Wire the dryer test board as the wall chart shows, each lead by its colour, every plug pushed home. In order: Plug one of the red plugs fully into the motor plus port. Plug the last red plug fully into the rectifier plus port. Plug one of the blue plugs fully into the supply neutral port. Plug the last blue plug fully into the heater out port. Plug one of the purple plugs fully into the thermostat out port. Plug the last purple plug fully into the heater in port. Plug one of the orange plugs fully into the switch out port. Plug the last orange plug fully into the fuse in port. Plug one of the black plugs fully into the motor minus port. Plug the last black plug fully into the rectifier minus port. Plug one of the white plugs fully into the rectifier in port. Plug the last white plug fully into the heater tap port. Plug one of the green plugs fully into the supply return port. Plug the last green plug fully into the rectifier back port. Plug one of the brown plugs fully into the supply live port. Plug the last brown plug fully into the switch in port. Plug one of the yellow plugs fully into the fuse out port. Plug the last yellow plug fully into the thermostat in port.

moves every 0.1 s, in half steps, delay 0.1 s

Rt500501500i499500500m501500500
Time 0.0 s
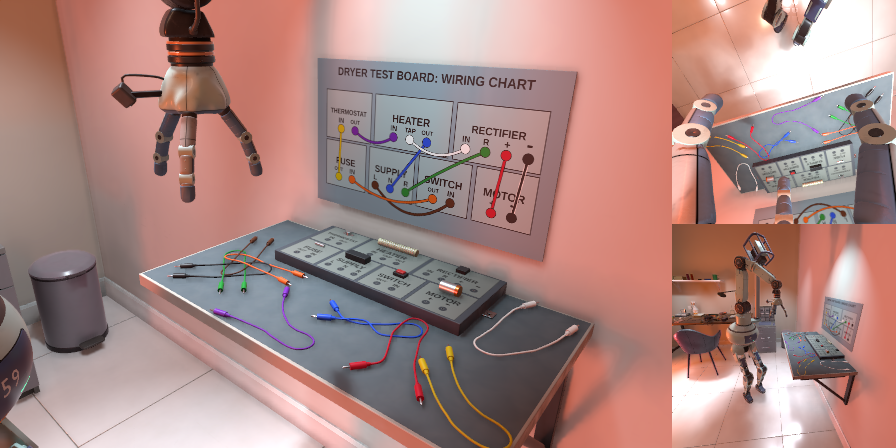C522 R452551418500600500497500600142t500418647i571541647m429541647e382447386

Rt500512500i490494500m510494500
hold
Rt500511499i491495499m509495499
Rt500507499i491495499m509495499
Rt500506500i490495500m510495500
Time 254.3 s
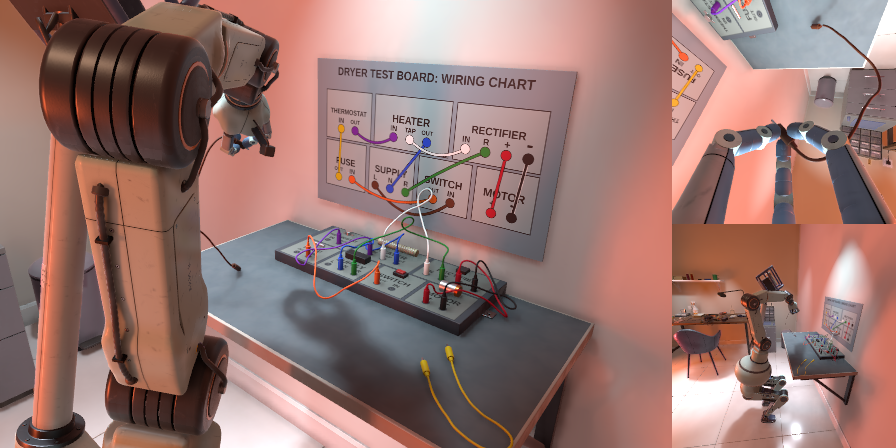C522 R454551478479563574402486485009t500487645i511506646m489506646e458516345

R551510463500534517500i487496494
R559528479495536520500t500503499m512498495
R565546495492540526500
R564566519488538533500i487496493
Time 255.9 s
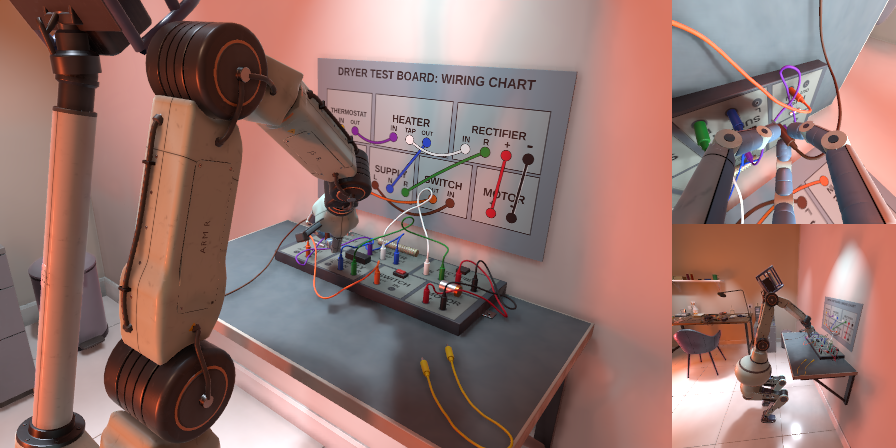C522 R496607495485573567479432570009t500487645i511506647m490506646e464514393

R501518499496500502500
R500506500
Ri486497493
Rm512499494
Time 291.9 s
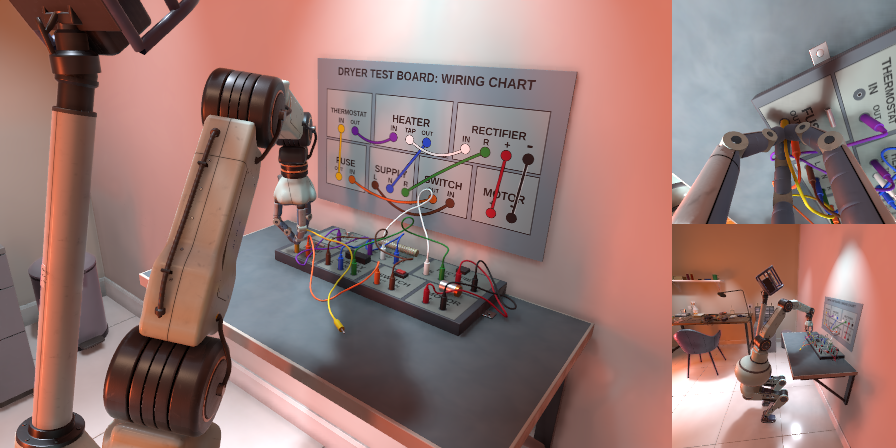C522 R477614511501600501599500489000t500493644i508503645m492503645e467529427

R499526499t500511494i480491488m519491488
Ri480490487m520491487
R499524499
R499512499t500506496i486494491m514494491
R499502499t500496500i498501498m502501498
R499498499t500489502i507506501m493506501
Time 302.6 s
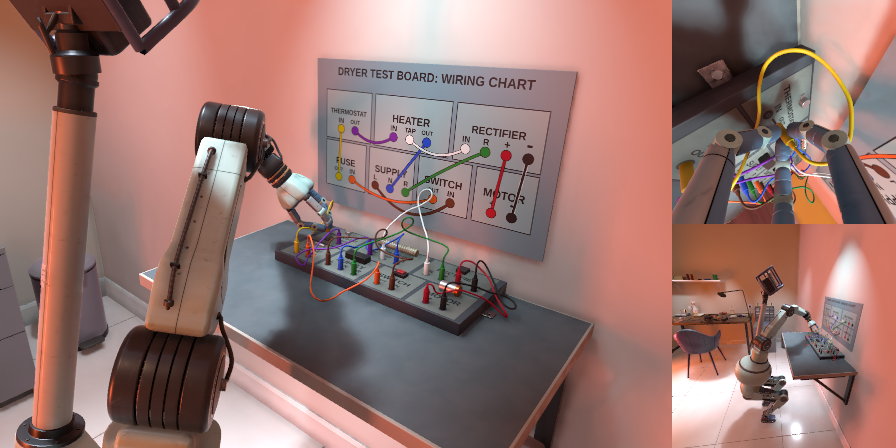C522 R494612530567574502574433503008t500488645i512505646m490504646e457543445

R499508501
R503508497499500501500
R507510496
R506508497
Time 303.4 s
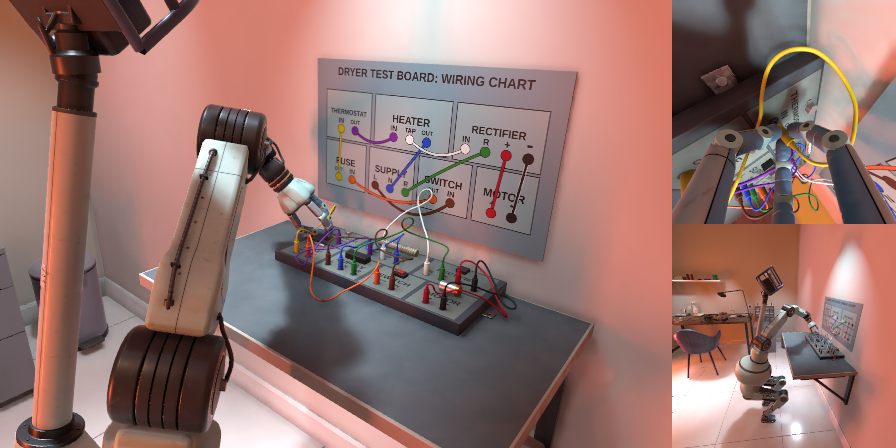C522 R494616530566575501575434503008t500488644i512506646m490505646e458544446

R501512501
R501510501
hold
hold
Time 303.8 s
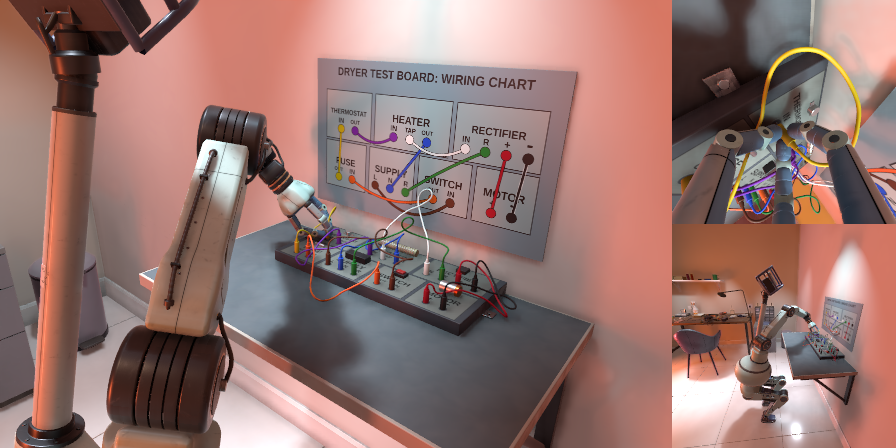C522 R494617530566575501575434503008t500489644i512506646m490505646e458545446

R501506499m510495494
R501504499t500501500i492496496m507497496
R503502500499500507500t500496501i499500499m500501499
R503502500499500516500t500493502i504503500m495504500
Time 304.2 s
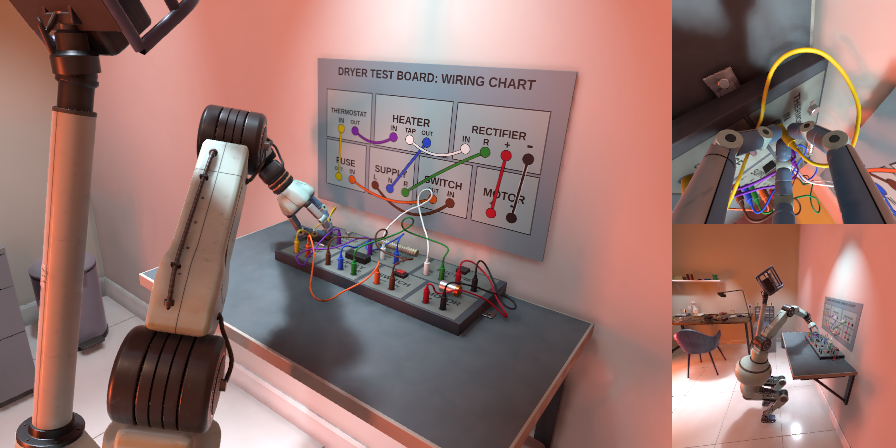C522 R493617530565576501576435503009t500488644i512507646m489506646e458544446

R503498500501500525500t500493502i505503500m494504501
R506494500501500534500t500494502
R506490500500500538500t500498501
R506488500498500540500m499501500
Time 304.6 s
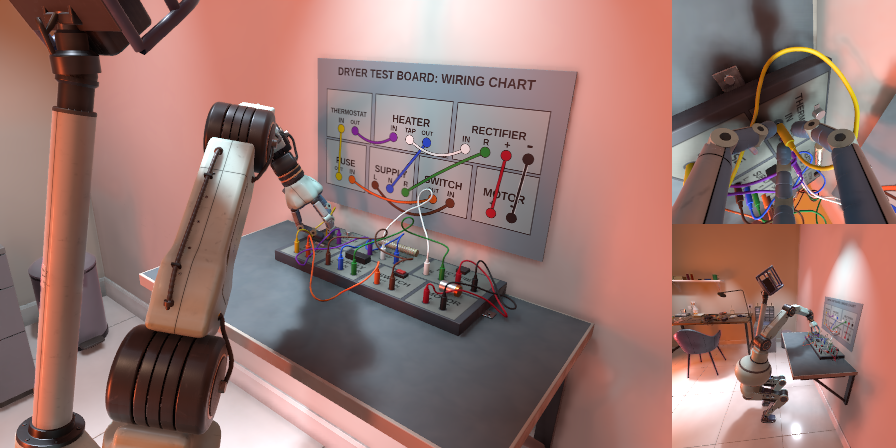C522 R494616530551586501586449503020t500482646i516509646m484509646e461543445

R506486500500500541500
R507486501500500541500
R507486501498500540500
R506488500498500537500
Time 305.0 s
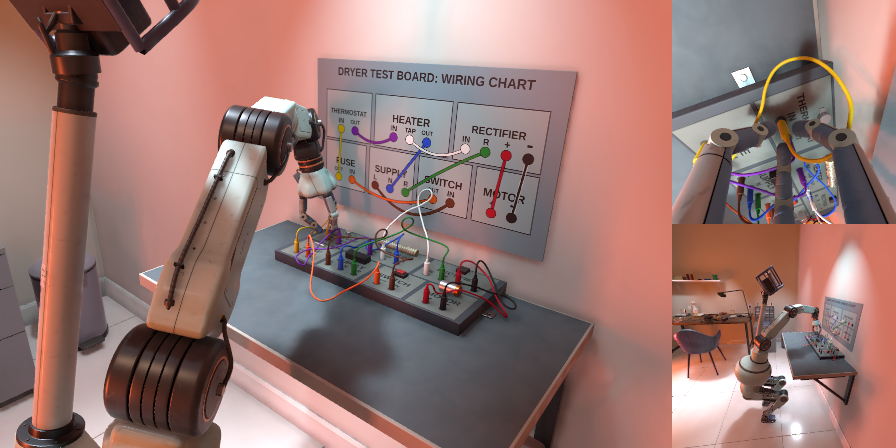C522 R494614530523597501597477504022t500481647i517510646m484509646e468544444

R506490500499500530500
R504492498501500520500
R501496499499500510500
R500498500
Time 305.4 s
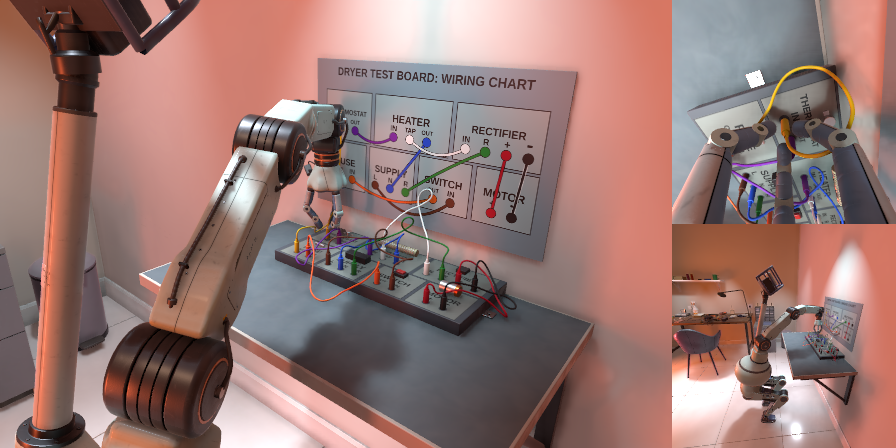C522 R495612530501600500600499504022t500481647i517510646m483510646e473548445

R499502501500500500500
R500500500
hold
hold
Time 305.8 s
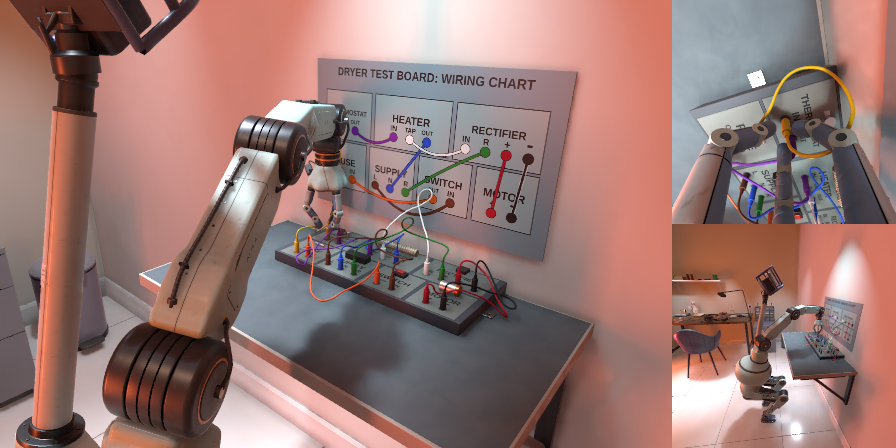C522 R494611530500600500600500504022t500481647i517510646m483510646e473548446

hold
R499500501t500505500i496498500m504498500
hold
R499498501t500505500m504498500
Rt500505500i496498500m504497500
R500500500t500504500i496498500m504497500
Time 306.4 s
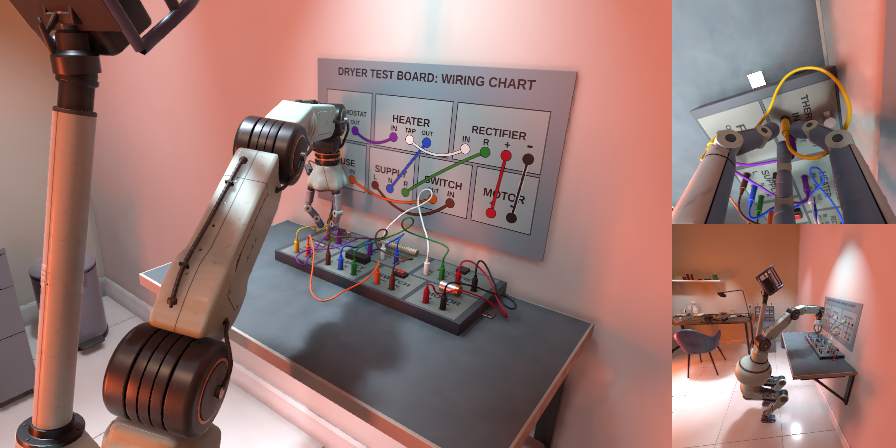C522 R494611530500600500600500504014t500486647i514508646m487508646e473548446

R500502500i496498500m504497500
R500506500t500503498i497498498m504498498
R500510500t500509496i490494494m510494494
R500514500t500500501i499499500m501500500
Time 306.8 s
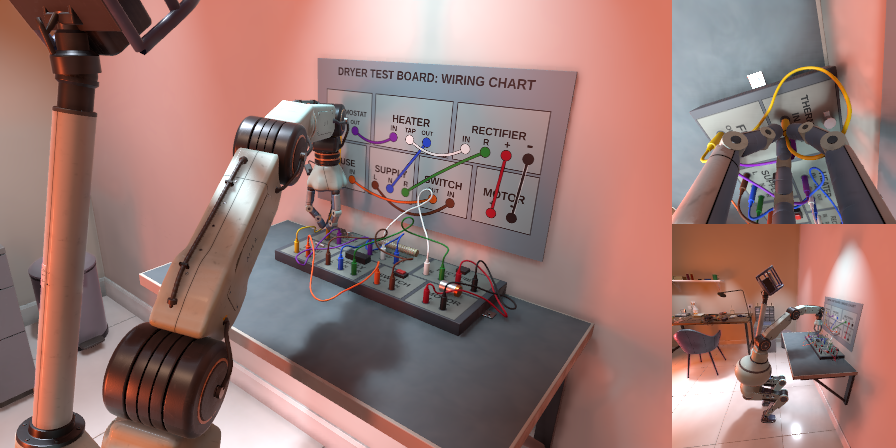C522 R494611530500600500600500504006t500490647i510506646m490505647e473548446

R500518500t500498501
R499522499t500502499i496499499m504499499
R500526500t500504497i494498497m506497497
R500520500t500505498
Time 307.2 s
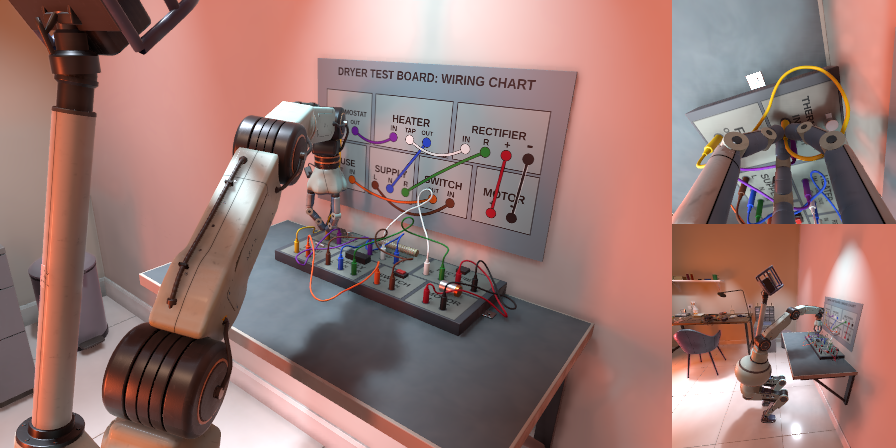C522 R494614530500600500600500504003t500491646i509504645m491504646e473548446

R500522500
Rm506498498
R500520500t500504498
R500508500t500500499i497500499m503500499
R500496500t500494501i503503501m497503501
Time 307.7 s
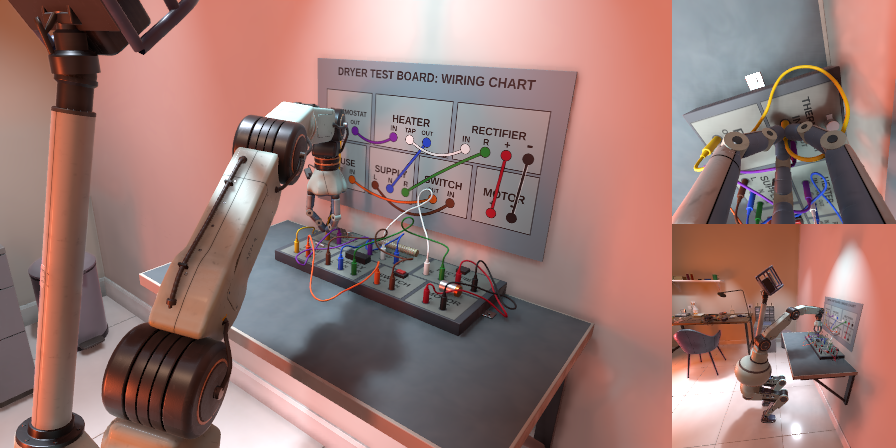C522 R494614530500600501600500504002t500492646i509504645m492504645e473548446

R500494500t500490501i506505501m493505501
R500492500t500490501i507505501m492506501
R500492500m494504501
Ri502502501
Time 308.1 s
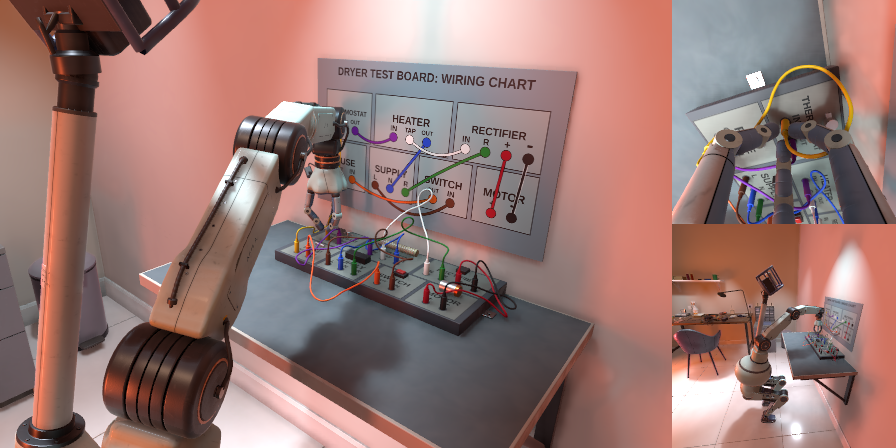C522 R494613530500600500600500504015t500484646i514508646m487507646e473548446

R500498500
hold
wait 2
R500496500
R500490500
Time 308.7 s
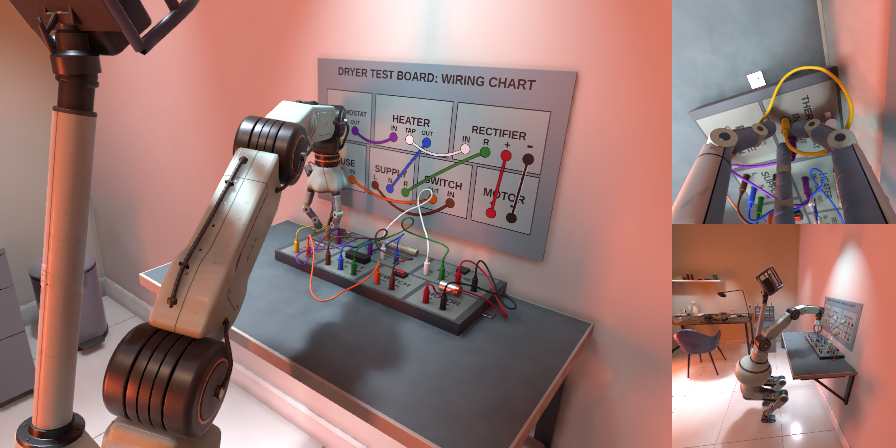C522 R494612530500600500600500504022t500481646i516510647m484509646e473548446

R500478500
R500464500
R497444497
R494428495t500494500i506503500m495503500
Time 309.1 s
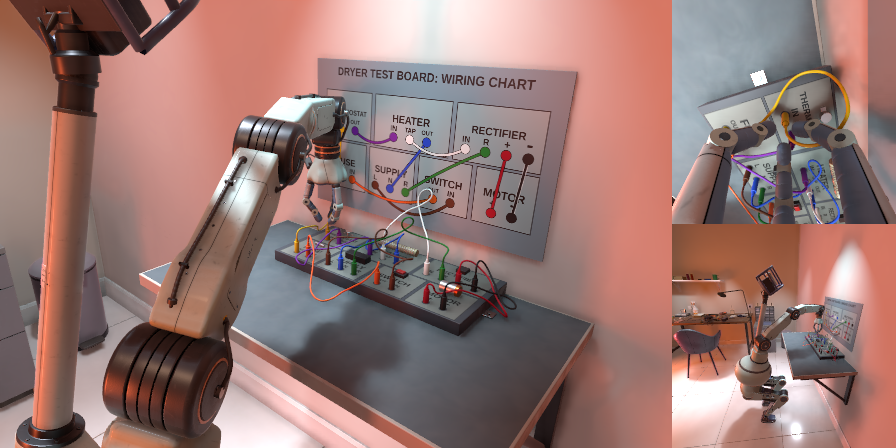C522 R494606530500600500600500504022t500481646i516510647m484509646e473548446

R490420488t500482500i516509500m484509500
R482420481t500482500i517509500m484509500
R472428468
R463438457
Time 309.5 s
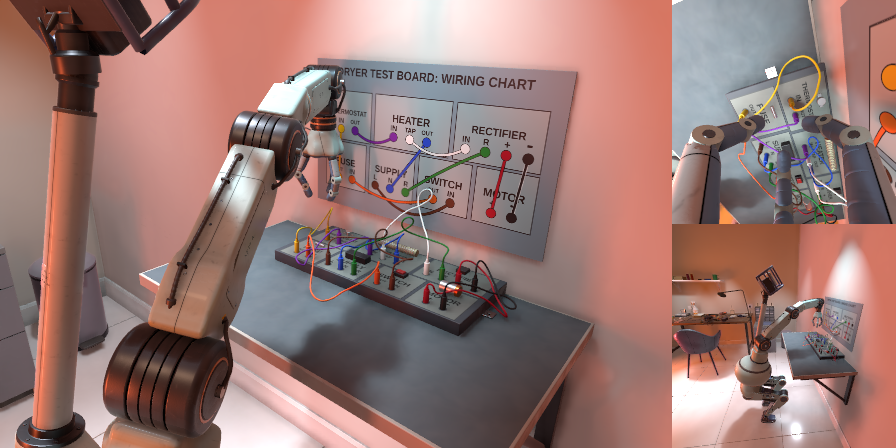C522 R492591527500600500600500504048t500467647i527516647m473516647e471546445

R455450446t500498500
R450460442m499501500
R450470442
R455480446
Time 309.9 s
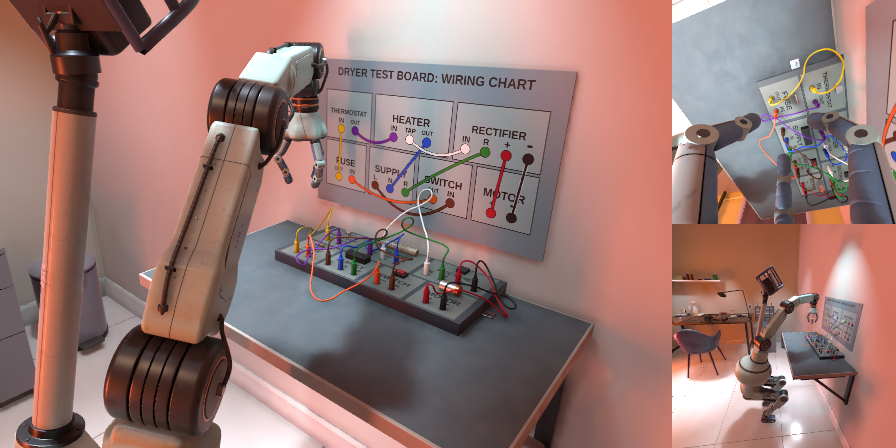C522 R481578515500600500600500504060t500462647i533519647m467519647e467533432

R468488461
R481494476
R491498489
hold
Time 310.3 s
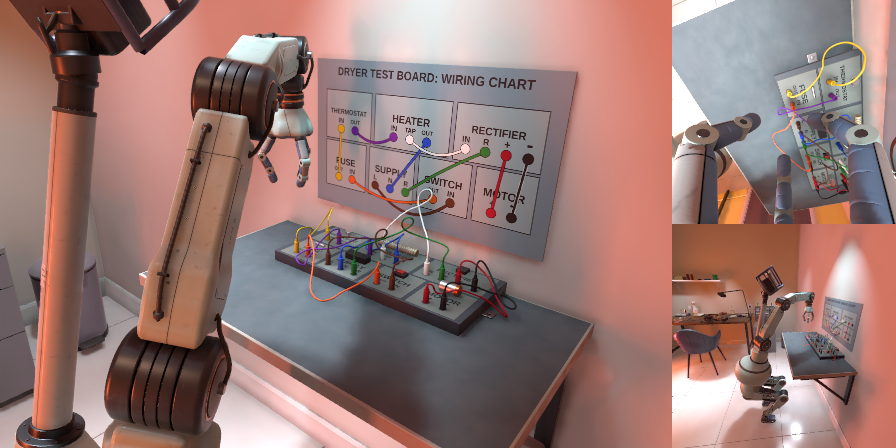C522 R475576507500600500600500504061t500462647i533519647m467519647e465525422

hold
hold
hold
hold
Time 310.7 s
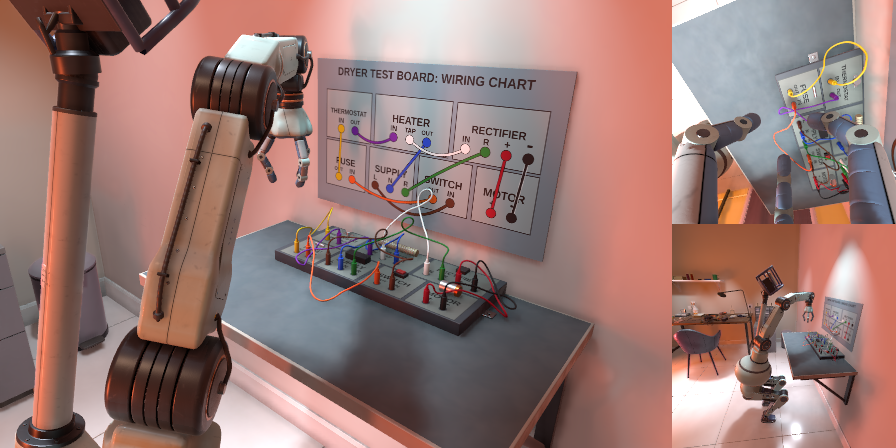C522 R475576507500600500600500504061t500462647i534519647m467519647e465525422

hold
hold
hold
hold
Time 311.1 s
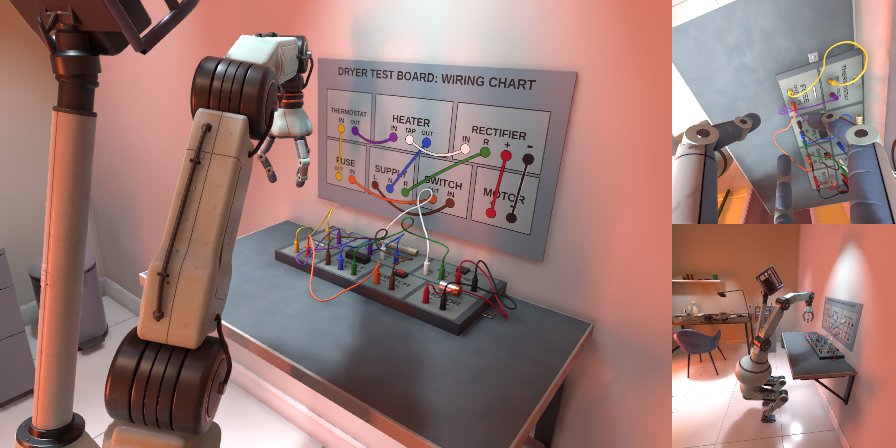C522 R475576507500600500600500504061t500462647i533519647m467519647e465525422

done
